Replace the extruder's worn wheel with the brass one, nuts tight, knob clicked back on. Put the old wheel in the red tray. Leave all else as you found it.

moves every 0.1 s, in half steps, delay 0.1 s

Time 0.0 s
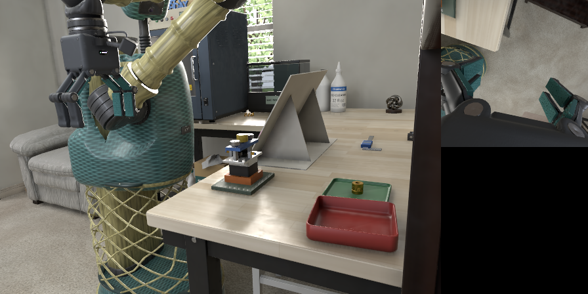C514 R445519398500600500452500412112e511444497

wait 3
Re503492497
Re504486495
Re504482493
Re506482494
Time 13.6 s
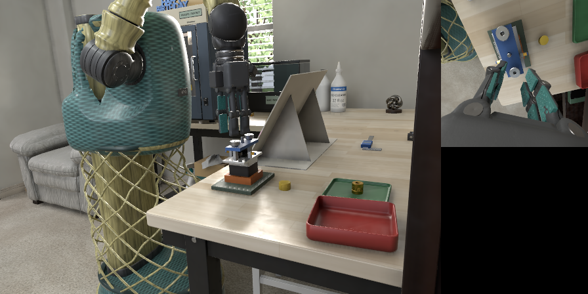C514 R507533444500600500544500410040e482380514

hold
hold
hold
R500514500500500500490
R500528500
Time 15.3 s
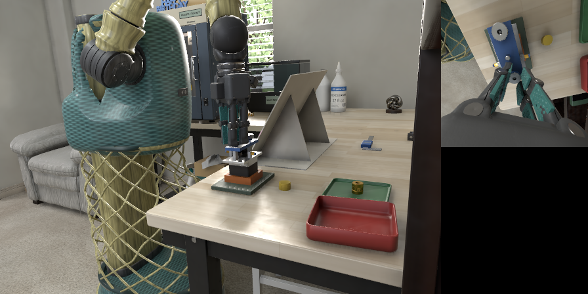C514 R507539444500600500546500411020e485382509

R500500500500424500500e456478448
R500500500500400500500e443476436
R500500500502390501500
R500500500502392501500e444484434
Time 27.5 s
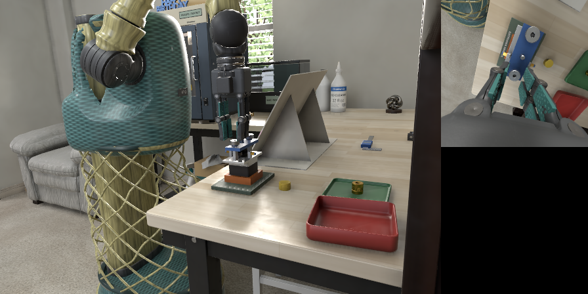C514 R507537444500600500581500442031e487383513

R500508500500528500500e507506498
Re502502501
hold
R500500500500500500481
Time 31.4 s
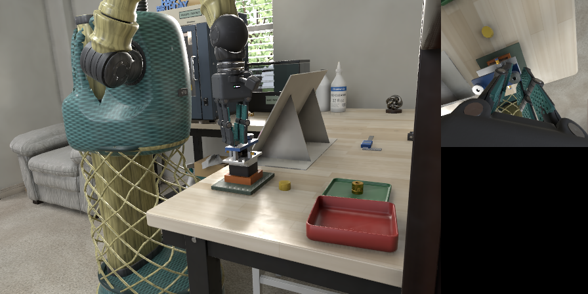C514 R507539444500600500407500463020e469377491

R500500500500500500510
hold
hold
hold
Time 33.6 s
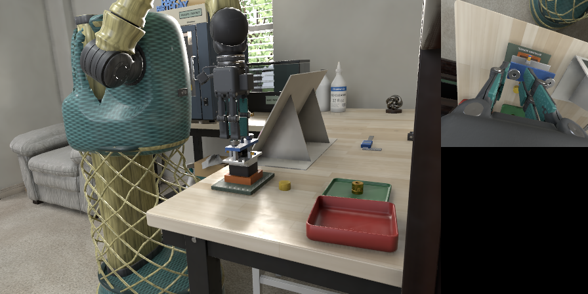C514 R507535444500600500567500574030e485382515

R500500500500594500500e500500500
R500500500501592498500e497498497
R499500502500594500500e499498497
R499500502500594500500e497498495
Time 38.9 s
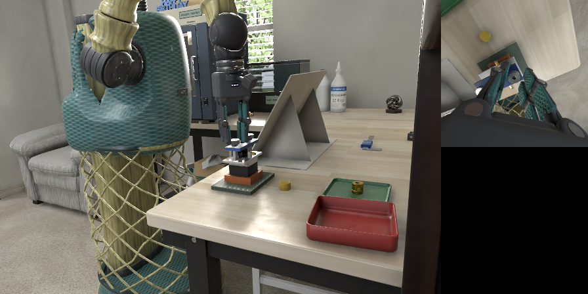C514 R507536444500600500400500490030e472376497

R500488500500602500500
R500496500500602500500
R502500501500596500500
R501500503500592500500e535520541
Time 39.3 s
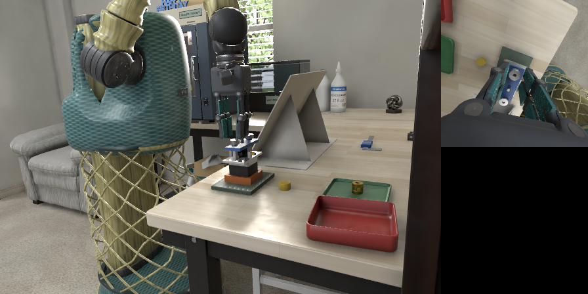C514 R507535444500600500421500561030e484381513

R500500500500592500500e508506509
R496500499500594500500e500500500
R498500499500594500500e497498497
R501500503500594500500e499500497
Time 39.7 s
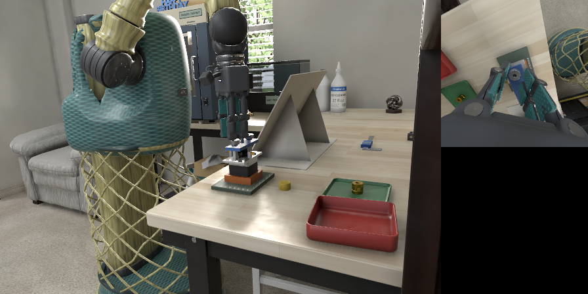C514 R507535444500600500480500598030e485382514

R502500501500594500500e504502506
R500500500500594500500e502500501
R500498500500594500500e500500500
R500498500501594498500e497498497
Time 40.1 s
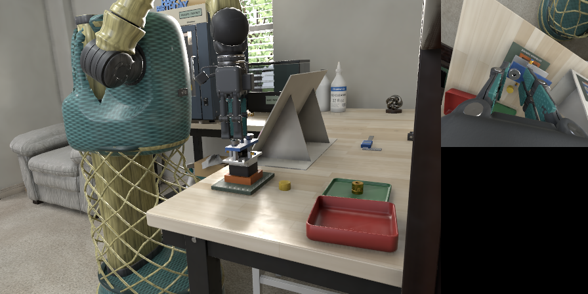C514 R507535444500600500549500587030e485382515

R500500500500594500500e498500499
R500500500500594500500e495498496
R499500502500592500500e500498500
R499500502500594500500e505500504
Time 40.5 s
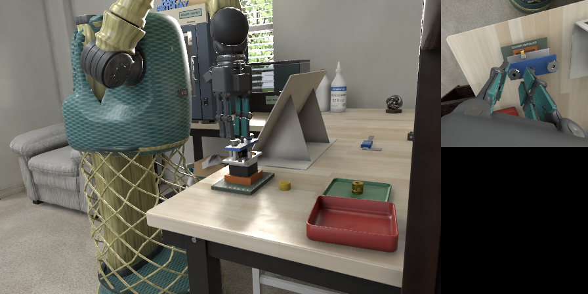C514 R507535444500600500594500534030e485382514

R500500500500594500500e500500500
R500502500500594500500e500500500
R500504500500594500500e503502499
R500510500500592500500e505502491
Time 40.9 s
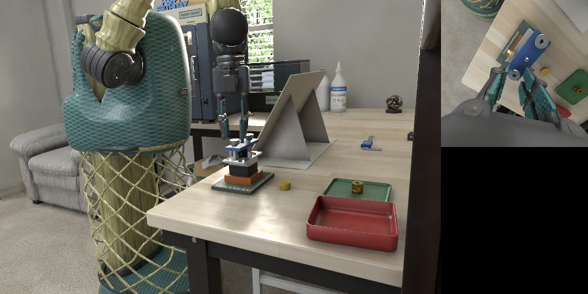C514 R507536444500600501593500464030e485382514

R500518500500588500500e511508491
R500518500500564500500e517512499
R500508500500528500500e511508504
Re503500503
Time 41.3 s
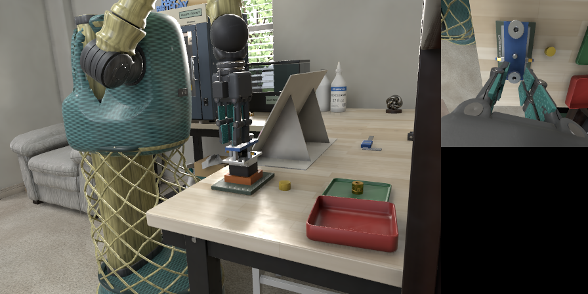C514 R507539444500600501568501426030e488384513

R499498502
R499500502500500500482
hold
hold
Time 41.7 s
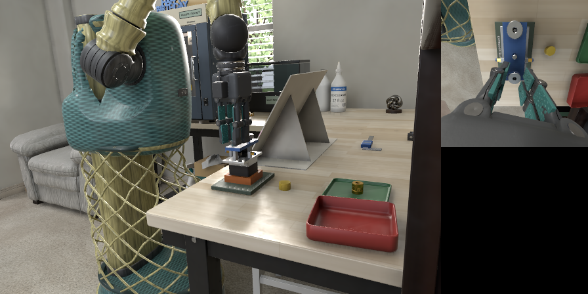C514 R507539444500600501567500426030e488384514

hold
hold
hold
hold
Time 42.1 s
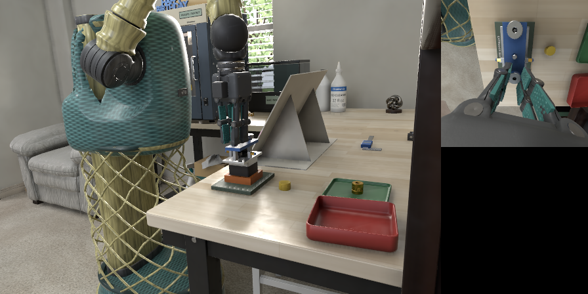C514 R507539444500600500567500426021e488384514

hold
hold
R500500500500476500500
R500500500500442500500e466480462
R500500500500414500500e449472442
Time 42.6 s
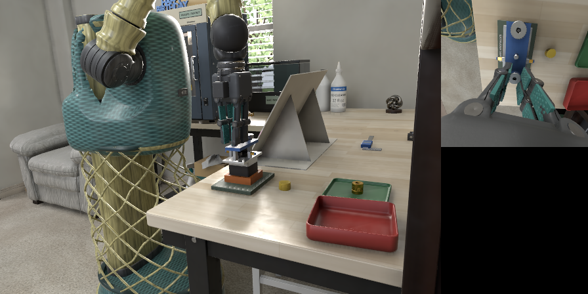C514 R507539444499600500581500442021e485382510

R500500500500400500500
R500500500500394500500e438476430
R500500500500392500500
R500500500503396499500
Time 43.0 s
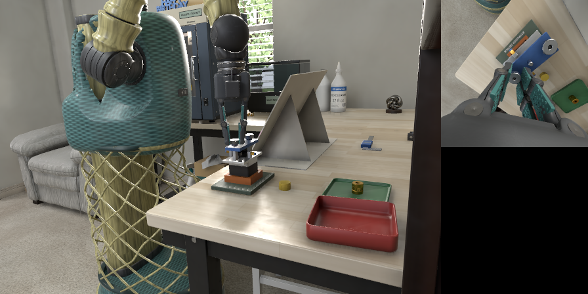C514 R507538444499600499599501517021e473377497

R503500499503396499500
R502500501502398501500
R502500501500398500500
R502500501500398500500
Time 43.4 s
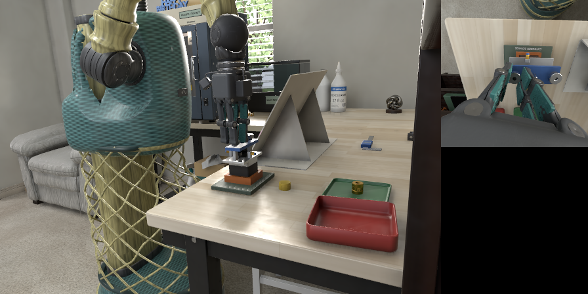C514 R507538444500600500558500581020e469377492

R502500501500398500500
R502500501500398500500
R502500501500398500500
R502500501500398500500
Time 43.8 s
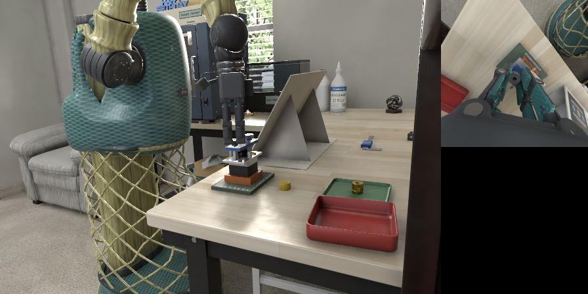C514 R507538444500600500484500599020e469376492

R502500501500398500500
R502500501500398500500
R502500501500396500500
R502500501500396500500
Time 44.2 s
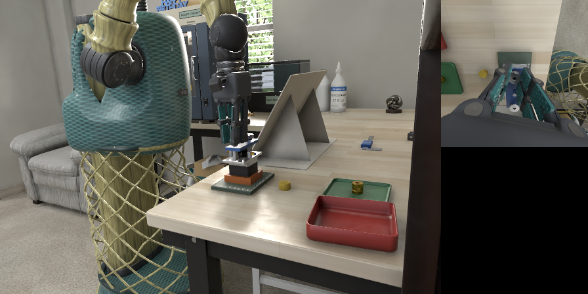C514 R507538444500600500419500559020e469376491

R502500501500398500500
R501500503500398500500
R501500503499404502500
R501500503499414502500
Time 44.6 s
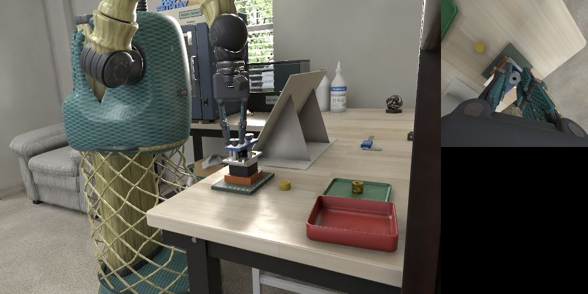C514 R507538444500600500401500487020e469376491

R501500503500448500500
R499500502500480500500
hold
hold
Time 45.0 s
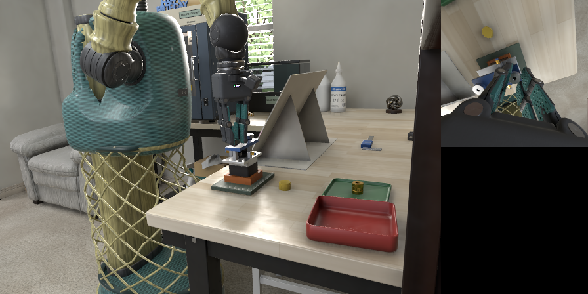C514 R507538444500600500407500463020e469376491

R499500502500502500510
hold
R502498501
hold
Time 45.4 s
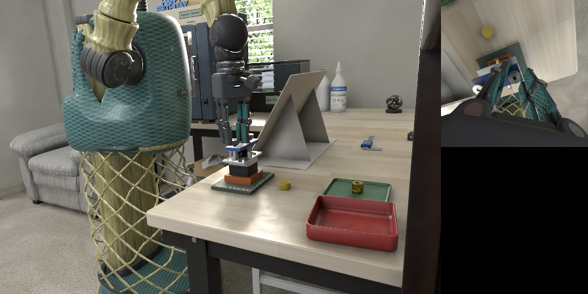C514 R507538444500600500407500464030e469376492

hold
R500500500
hold
hold
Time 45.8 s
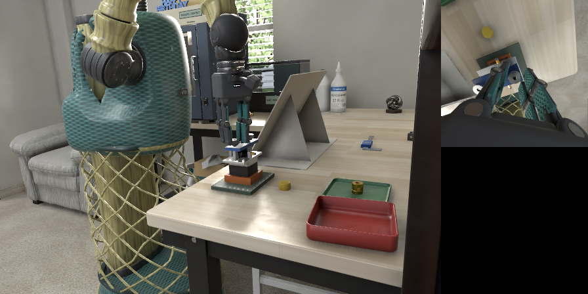C514 R507538444500600500407500464031e469376492

R500488500500536500500
R499480502500574500500
R503480505500596500500
R501488503500602500500
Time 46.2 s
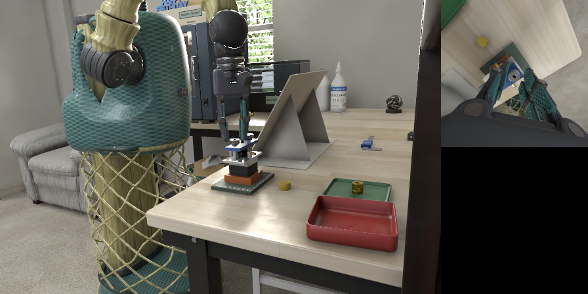C514 R507535444500600500400500510031e474377502

R501496498500600500500
R500500500500596500500
R500500500500594500500e534518538
R500500500500594500500e506502506
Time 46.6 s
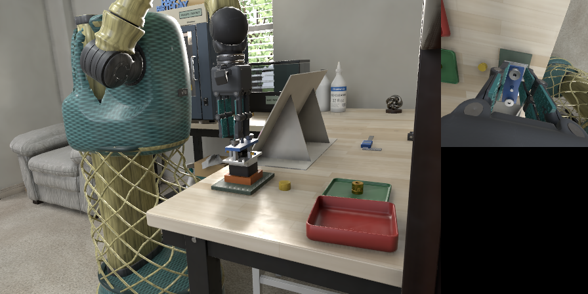C514 R507535444500600500433500575031e485382515

R498500499500592500500e499498497
R498500499500592500500e497498497
R501500503498594499500e500500500
R501500503498594499500e497498497
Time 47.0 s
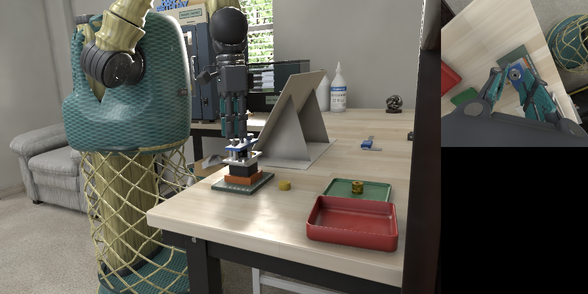C514 R507535444500600500498500600031e485382515

R500500500500594500500e499500497
R498500499501594498500e505504504
R500500500501594498500e502500501
R501498503500594500500e500500500
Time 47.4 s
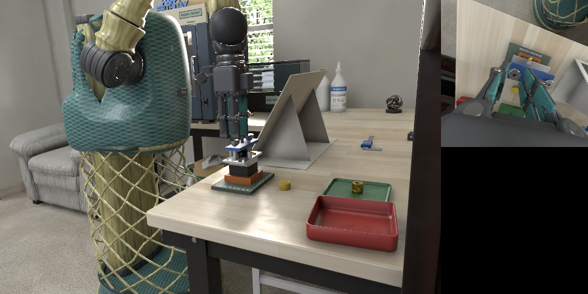C514 R507535444500600500564500577031e485382514

R500498500500594500500e497498497
R500500500500594500500e498500499
R500500500500592500500e497500497
R500500500500594500500e500500500
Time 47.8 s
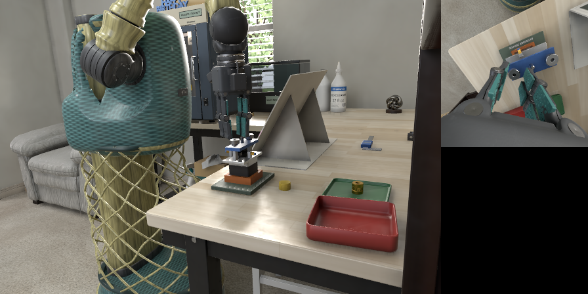C514 R507535444500600500599500517031e485382514

R500502500500594500500e506502502
R499504502500592500500e506504500
R499510502500592500500e504504493
R500518500500588500500e511510491
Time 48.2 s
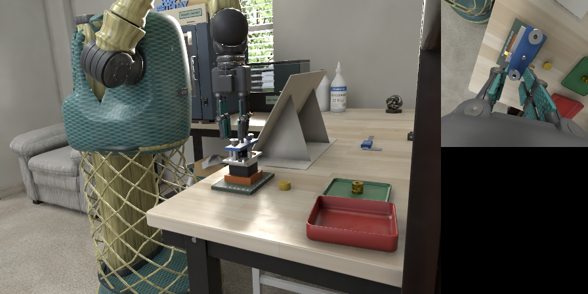C514 R507536444500600500586500448031e486382514

R500518500500564500500e517512499
R502508501500528500500e511508504
Re504502501
hold
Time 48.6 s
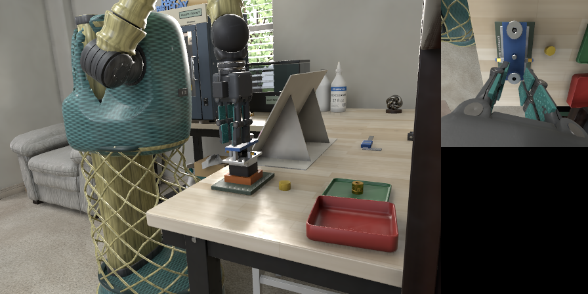C514 R507538444500600500567501426031e488384514

R498500499500500500481
R500500500
hold
hold
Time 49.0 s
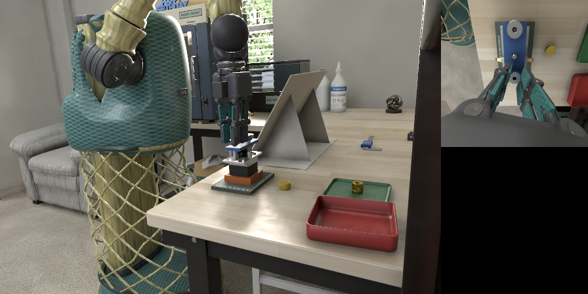C514 R507538444500600500567501426020e488384514

hold
R500498500500476500500
R500498500500442500500
R500498500500414500500e449472444
R500498500500400500500
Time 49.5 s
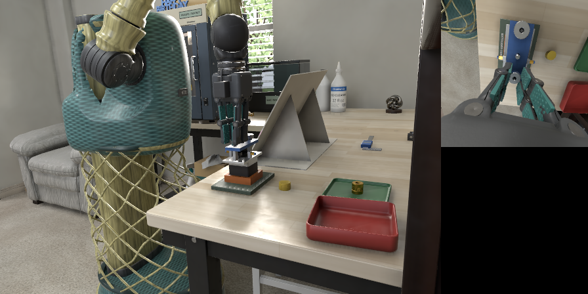C514 R507538444499600500586501448020e483381507

R500498500501394498500e436474429
R500498500501392498500
R500498500502394501500
R500496500502398501500
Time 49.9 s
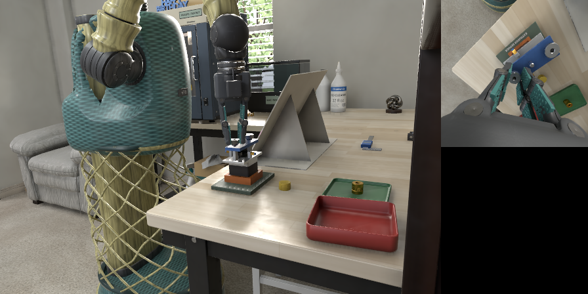C514 R507538444499600499597501526020e471377494

R502496501500398500500
R502496501500398500500
R502496501500398500500
R500496500500398500500
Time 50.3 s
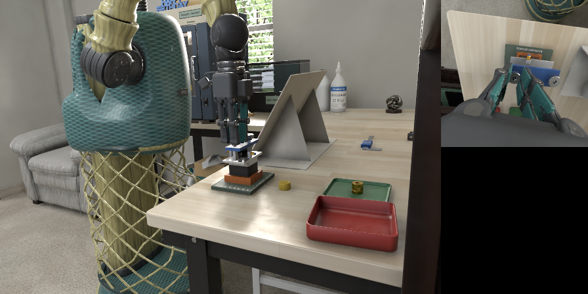C514 R507538444500600500550500586020e469376492

R500496500500398500500
R500496500500398500500
R502494501500398500500
R502494501500398500500
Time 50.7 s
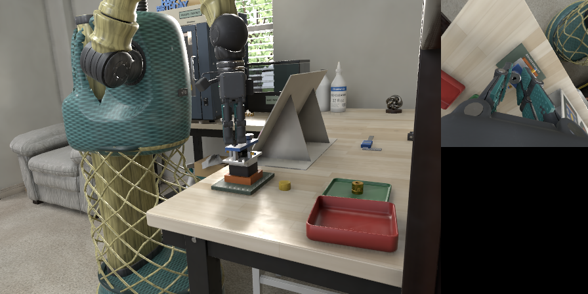C514 R507538444500600500475500597020e469376492

R502494501500398500500
R502494501500396500500
R502494501500398500500
R502494501499398502500
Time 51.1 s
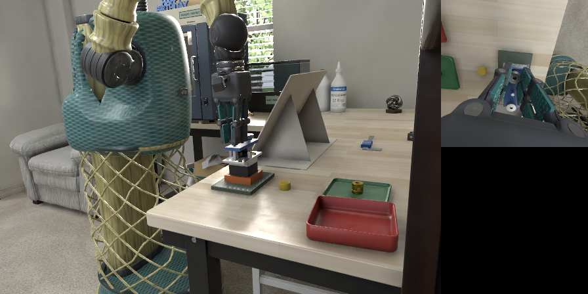C514 R507538444500600500415500552020e468376491

R500496500499398502500
R499500502500404500500
R499500502500414500500
R500498500500446500500
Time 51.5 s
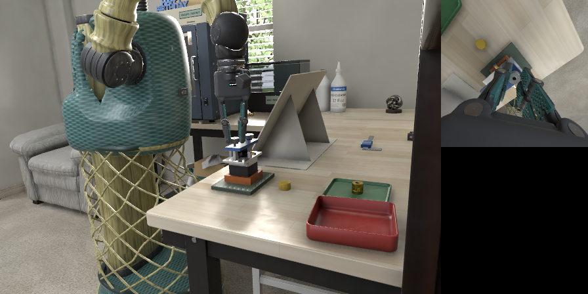C514 R507538444500600500402500481020e469376492

hold
hold
R499500502500500500500
R499498502
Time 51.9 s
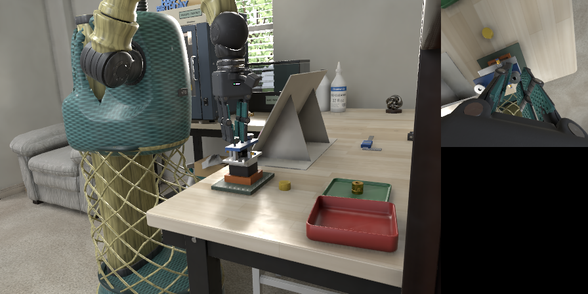C514 R507537444500600500406500465020e469376492

R500486500500502500500
R502470494500506500500
R515466465500522500500
R528472431500540500500e536516512
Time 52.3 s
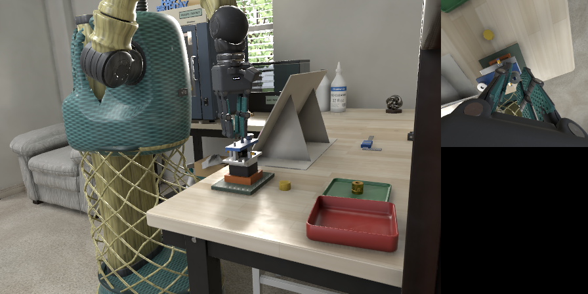C514 R508532441500600500404500472020e468375495

R539490405500554500500e575538509
R544508396500558500500e590554493
R539542410498560499500e588566469
R529578429498560499500e582576453
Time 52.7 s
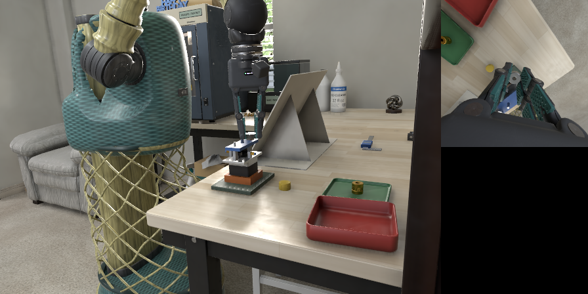C514 R517534420500600501401500515020e485386492

R519604454498560499500e577580449
R512614475498558499500
R504604489498538499500
R499584496
